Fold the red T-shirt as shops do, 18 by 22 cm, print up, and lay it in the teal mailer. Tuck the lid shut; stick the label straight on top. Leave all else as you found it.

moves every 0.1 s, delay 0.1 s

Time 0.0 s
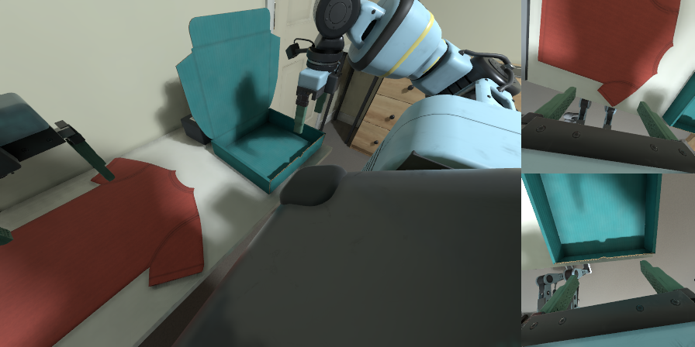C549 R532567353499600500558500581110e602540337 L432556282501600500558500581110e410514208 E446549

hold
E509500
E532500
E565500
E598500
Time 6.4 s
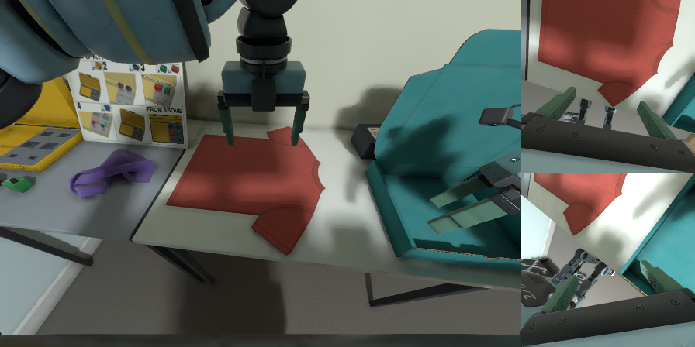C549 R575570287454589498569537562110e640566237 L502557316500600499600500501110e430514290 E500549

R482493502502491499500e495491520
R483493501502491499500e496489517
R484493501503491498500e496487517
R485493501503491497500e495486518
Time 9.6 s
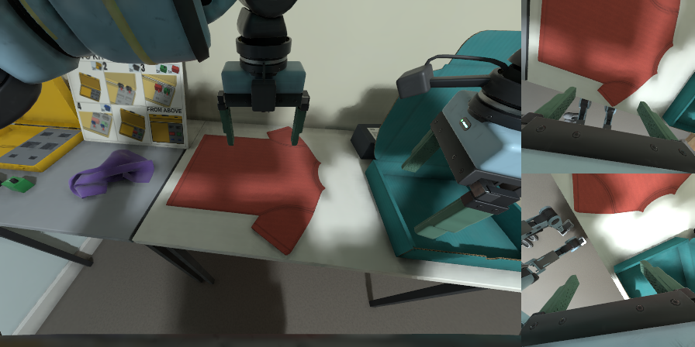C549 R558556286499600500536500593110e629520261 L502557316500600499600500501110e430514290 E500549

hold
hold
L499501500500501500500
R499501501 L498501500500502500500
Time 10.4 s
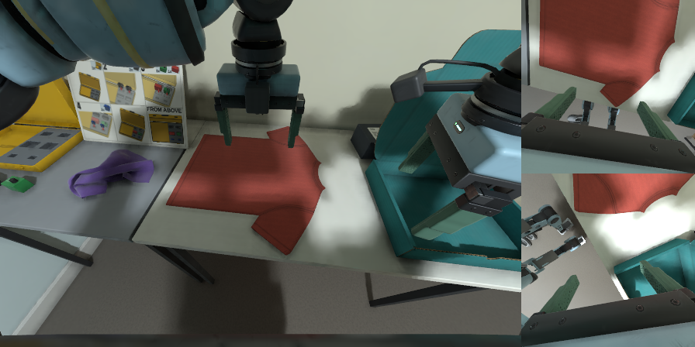C549 R556557286500600500534500594106e628519261 L500558316500600499600499494105e428515290 E500549

R492508500500498500500 L488508500500513500500
R491510500500497500497 L487509500500515500495
R489511501500497500500 L485510501500516500500
R488511501500497500495 L484511501500517500496
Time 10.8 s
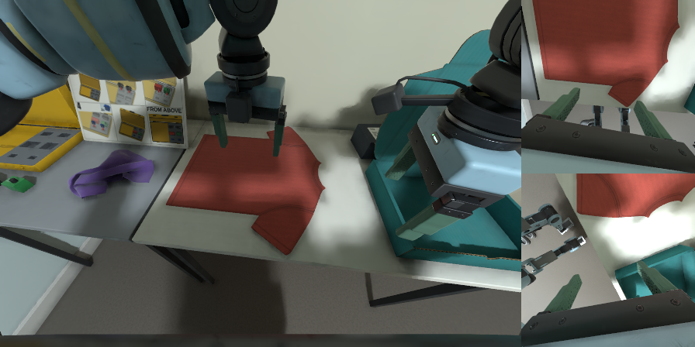C549 R553561286500600500530500595099e626520264 L494561316501600499596499474097e423518291 E500549

R489511500500497500500 L483511500500517501500
R489511500500496500496 L483512500500518501495
R489511501500496500500 L483511500500518500500e483506497
R488512501500496500497 L483511501500518500496
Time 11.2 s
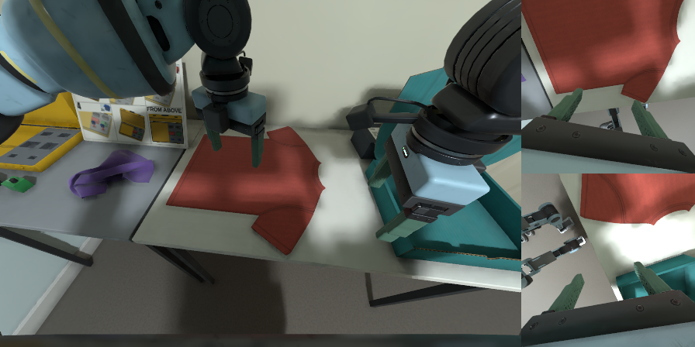C549 R548566286500600500525500597090e623521268 L487566316500600499586500449088e416522290 E500549

R488512500500497500500 L483511501500518500500
R488512500500497500496 L483512500500518500496
R488511501500496500500 L483512500500518500500
R488511501500496500496 L483511500500518501495
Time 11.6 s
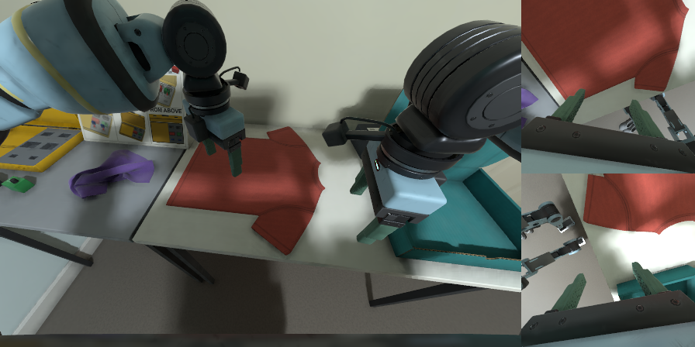C549 R542571286500600500520500598083e619523273 L480572316500600500569499428080e409526289 E500549

R489512501500497500500e491501508 L484511500500518501500
R489512500500497501496 L484511500500518500496
R489511500500496501500 L483511500500518500500
R488511500500496500496 L483511501500517500495e487504494
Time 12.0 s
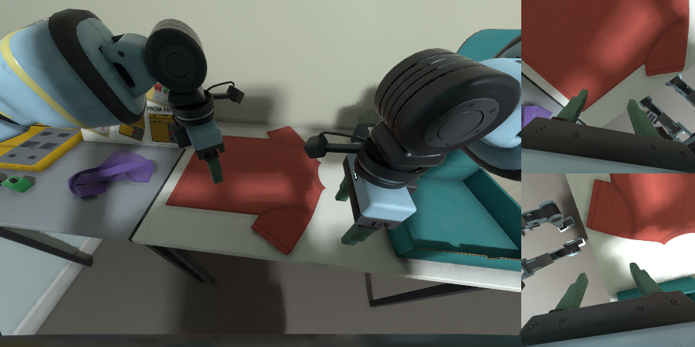C549 R538576286500600500515500599075e614523277 L472576316500600500546500411071e402530287 E500549

R488511501500497500500 L483512501499517500500
R488511501500497500496 L483511500500518500496
R489512500500497500500 L483512500500518501500
R489511500500496500496 L484511500500518501495
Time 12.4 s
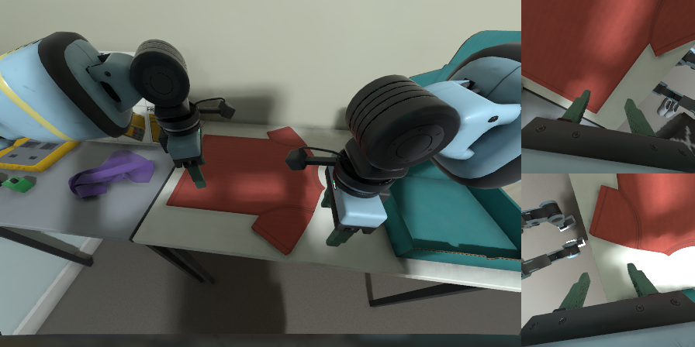C549 R532581287500600500510500600067e610525281 L465582316500600500521500402062e396534284 E500549

R489512501500496500500 L483511500500518500500
R488512501500497500496 L483511500500518500496
R488511500500497500500 L483512500500518500500
R488511500500496500496 L483511501500518500496
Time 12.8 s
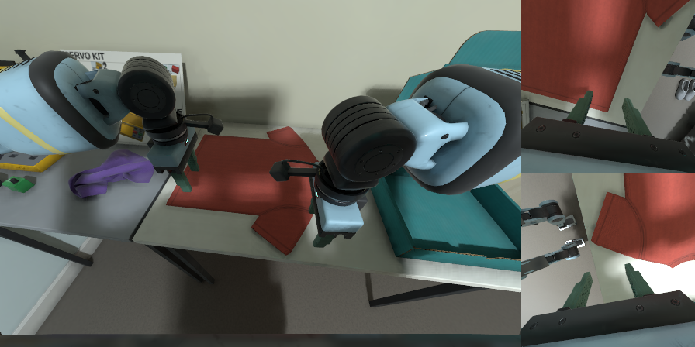C549 R527586287501600499505500600059e605528285 L458586316500600500493500400053e390537281 E500549

R488512501501496500500 L483511500500518500500
R489511501500497501496 L483512500500518501495e488504491
R489511500500497501500 L483512500500517501500e489501491
R489511500500496500497 L484511501500517500496e489504491
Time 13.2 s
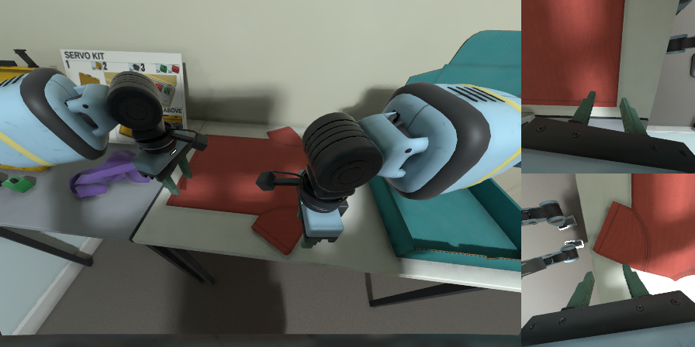C549 R522591287500600500500500600051e600531288 L450592316500600500466500406044e385540277 E500549

R489511501500496500500e487502506 L485510500500517500500e491505492
R490510500500497500500e488503505 L485510500500516500500
R491508500e492502504 L488508500500513500500
R493507500500498500496e494503503 L490507500500511500496
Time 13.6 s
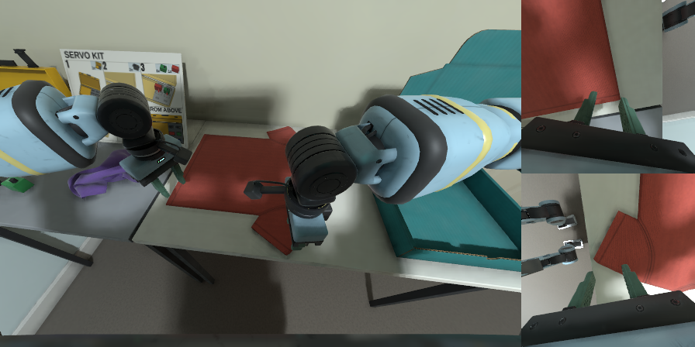C549 R518596287500600500494500600048e595532290 L444596316500600500444500417040e380541273 E500549

R494506501e494504503 L492505501500509500500
R496505500500499500500 L493505500500507500500
R497503500500499500500 L495503500500504500500
L498500500500502500500
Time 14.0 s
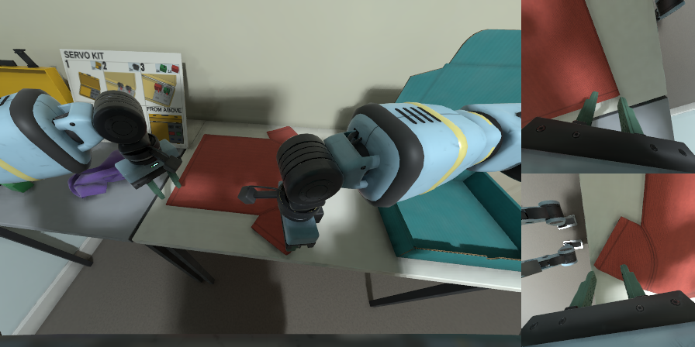C549 R515598287500600500492500600044e592534291 L440598316500600500434500424036e378543271 E500549

R499501500
hold
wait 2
R500501500 L500501501
R500503501 L500503501
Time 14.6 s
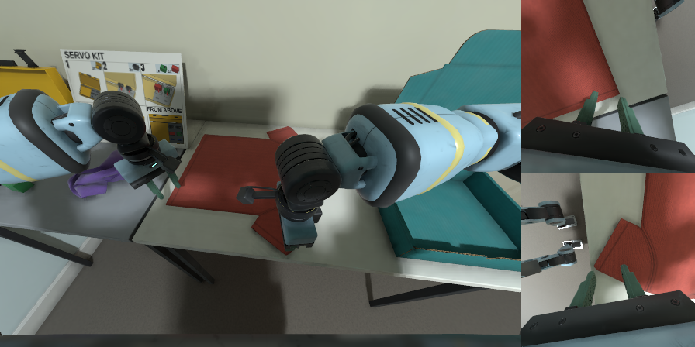C549 R515598287500600500492500600044e591534292 L440598316500600500434500425036e378543270 E500549

R500505501 L499505501
R500506501 L499506502500501500500
R500506501 L499506502
R500505501 L500505501
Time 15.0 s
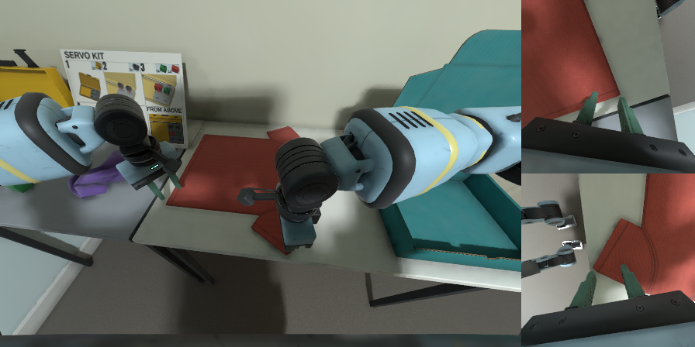C549 R515600288500600500492500600044e591535292 L440600317500600500433500425036e378544270 E500549

R500505501 L500505501
R500505502 L500506502
R499506502 L499506502
R499506501 L499506501
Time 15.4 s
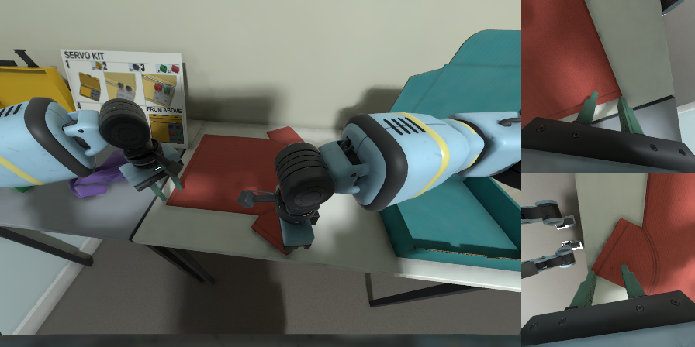C549 R515603288500600500492500600044e591537292 L440603317500600500433500426036e378545271 E500549

R500505501 L500505501
R500505501 L500505502
R500505501 L500505502
R500503501
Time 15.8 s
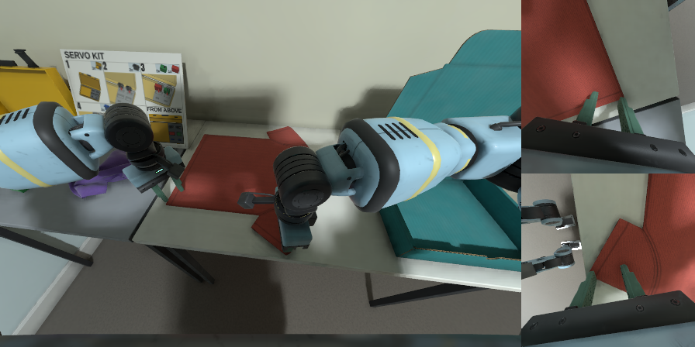C549 R515605289500600500492500600044e591538292 L439605318500600500433500426036e378546271 E500549

L500501500
hold
hold
R500501500 L500501500
R500502500 L500502500
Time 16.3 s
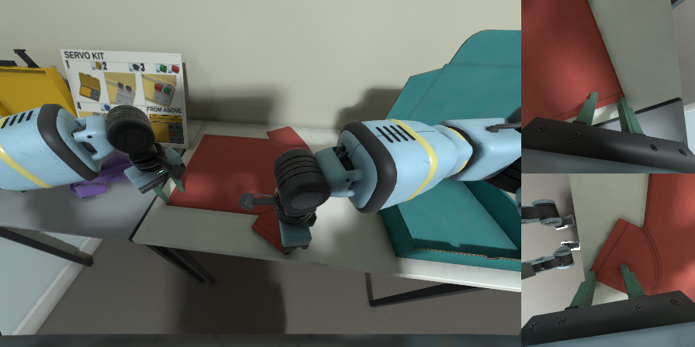C549 R515606289500600500492500600044e591539292 L439606318500600500433500426036e378546271 E500549

R500503500 L500503500
R500503500 L500503500
R500503500 L500504500
R500503500 L499504500
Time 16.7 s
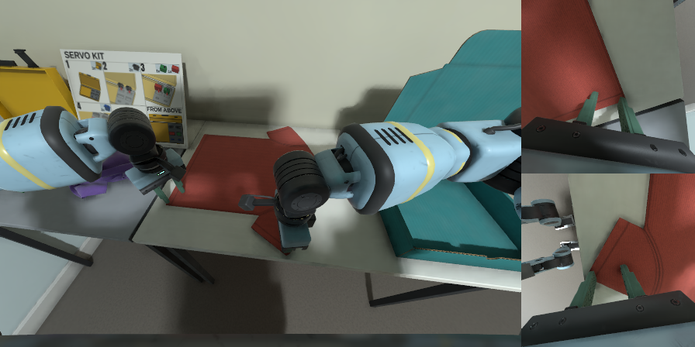C549 R515607289500600500492500600044e590540292 L440607318500600500433500426036e378547271 E500549

R500503500 L499503500
R500503500 L500503500
L500504500
L500504501
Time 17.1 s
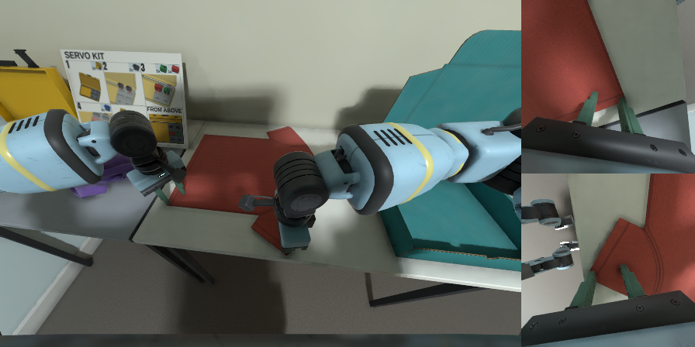C549 R515607289500600500492500600044e590540292 L439609318500600500433500426036e378548271 E500549

L500504500
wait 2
R500503500500500500492 L500504500500500500493
R500503501 L501503501
R500503502500500500495 L501503502500500500490
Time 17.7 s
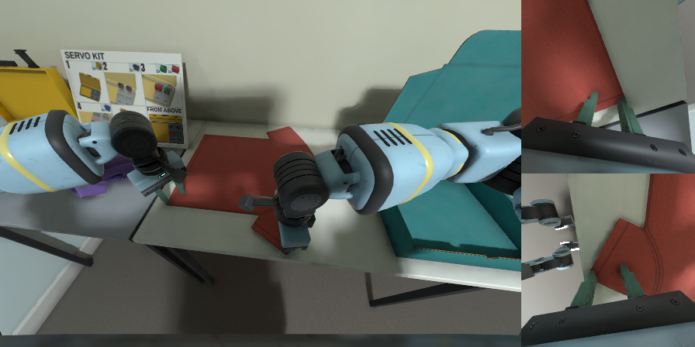C549 R514607289500600500492500600037e590540292 L439609318500600500433500426035e378548271 E500549

R500503503 L501503502
R500503504500500500494 L501503502500500500496
R500503504 L502503502
R500503503500500500494 L502503502500500500495
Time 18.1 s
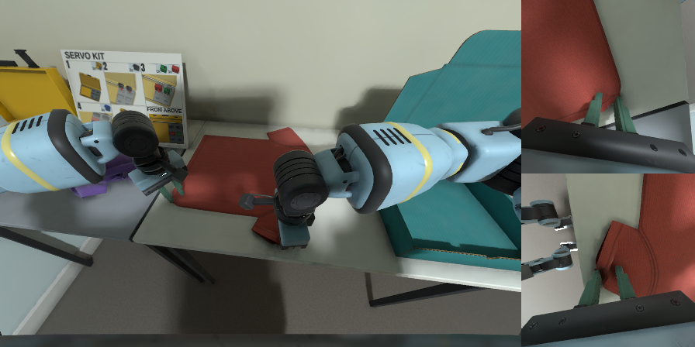C549 R514607290500600500492500600026e590540292 L440609319500600500433500426022e379548272 E500549

R500503503 L502504502
R500503503500500500495 L502503502500500500495
R500503504 L502503502
R501503504500500499494 L502503502499500500497
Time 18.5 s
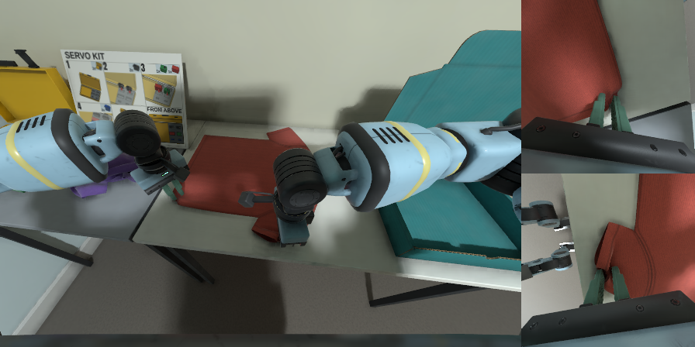C549 R514607291499600500492500600015e590540293 L441609320500600501433500426012e380548272 E500549

R501503504 L502504502
R500503503500500500497 L502503502500500500497
R500503503 L501503502
R500503504 L501503502
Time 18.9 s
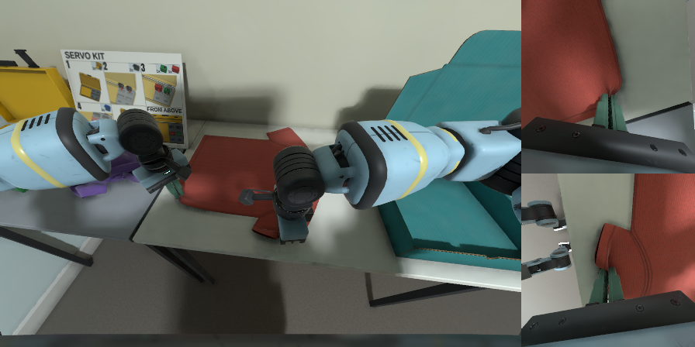C549 R514607293500600500492500600004e590540293 L441609321500600500433500426003e380548273 E500549

R500503504 L502504502
R500503503 L502503502
hold
R501503502
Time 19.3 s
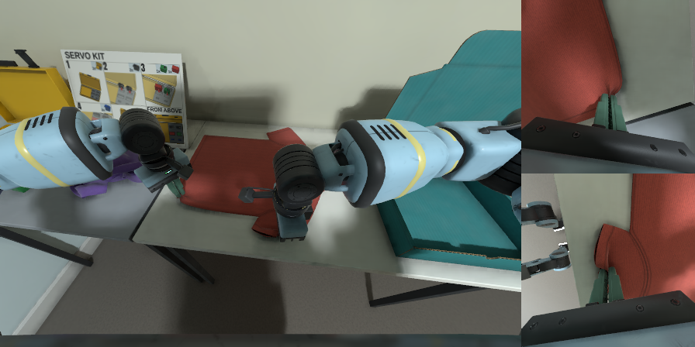C549 R514607294499600500492500600004e590540293 L442609321500600501433500426003e381548274 E500549

L500504501
hold
hold
R500497501 L500502500500498500500
R500492502500501499500 L500500500500495500500
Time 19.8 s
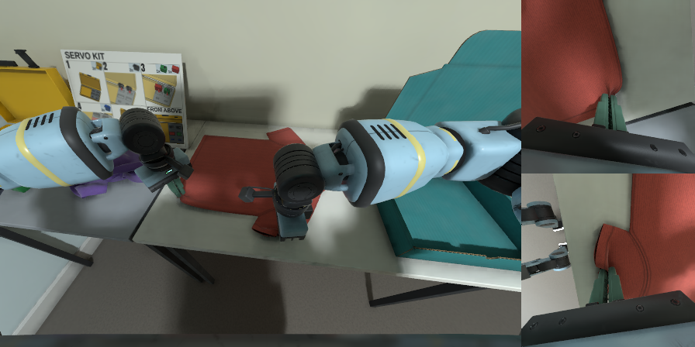C549 R514607294499600500492500600004e590540293 L442609322500600501433500425003e381548274 E500549

R500488503500502500500 L500498501500493500500
R501487503500503500500 L500496501500493500500
R501487504 L501495501500494500500
R500487505500502500500 L501495501500494500500
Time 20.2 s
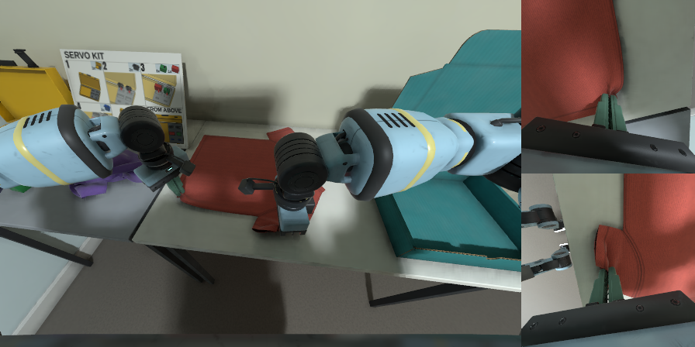C549 R514602295500600500495500600004e591538292 L442607322500600500441500419003e381548274 E500549

R500487506500502500500 L500496502500494500500
R501488507500502500500 L500496502500494500500
R501489508500502500500 L501496502500494500500
R501489509500502500500 L501496503500493500500
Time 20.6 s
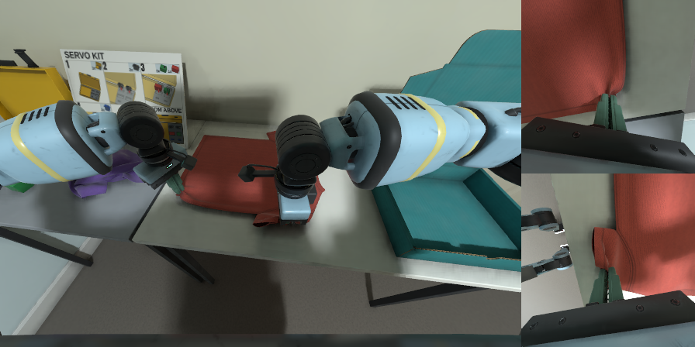C549 R514597298500600500498500600004e591535292 L442606322499600500448500414003e382547274 E500549

R501489509500502500500 L500496503500493500500
R502490510500502500500 L500496503500494500500
R502491511500502500500 L500497503500494500500
R501491512500502500500 L500497503500494500500
